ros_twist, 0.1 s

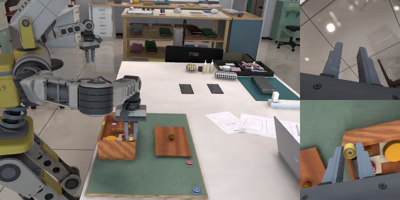R 372 -241 125, 0 -1 -100, -94 33 0, 20. L 343 541 204, 0 0 -100, -91 -42 0, 25. Base. Camera 110 -1136 693, 32 85 -41, 94 -34 3

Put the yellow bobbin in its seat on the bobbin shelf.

right_twist: {linear: {x: 0.042, y: 0.231, z: -0.004}, angular: {x: 0.00, y: 0.00, z: 0.00}}
right_gripper: {position: 0.014}
left_twist: {linear: {x: 0.000, y: 0.000, z: 0.000}, angular: {x: 0.00, y: 0.00, z: 0.00}}
left_gripper: {position: 0.025}
cmd_vel: {linear: {x: 0.000, y: 0.000}, angular: {z: 0.00}}
